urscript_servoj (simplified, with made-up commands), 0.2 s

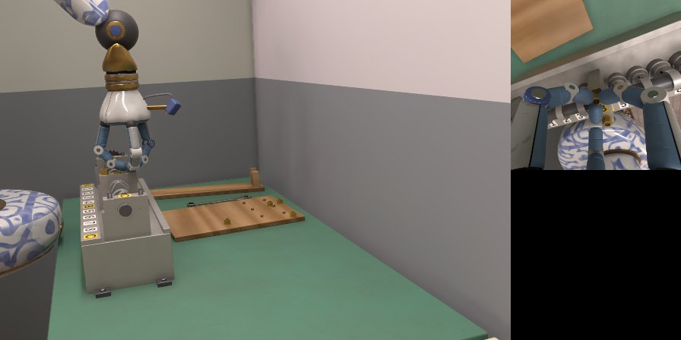R joints 12 3 4 132 0 46 132, 366 -43 148, 0 0 -100, -77 -64 0, 8, tips 0 -12 132, 10 7 132, -10 6 132. Torso joints 458. Base. Camera 305 -1027 353, 29 93 -22, 95 -30 -4
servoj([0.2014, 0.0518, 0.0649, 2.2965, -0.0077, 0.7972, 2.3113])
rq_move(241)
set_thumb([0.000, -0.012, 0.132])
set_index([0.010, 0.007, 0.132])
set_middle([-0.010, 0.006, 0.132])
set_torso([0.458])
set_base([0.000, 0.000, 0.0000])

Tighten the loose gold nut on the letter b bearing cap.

servoj([0.1817, 0.0534, 0.0444, 2.2917, -0.0039, 0.8009, 2.7353])
rq_move(255)
set_thumb([0.000, -0.008, 0.130])
set_index([0.006, 0.004, 0.130])
set_middle([-0.005, 0.003, 0.129])
set_base([0.000, 0.000, -0.0001])
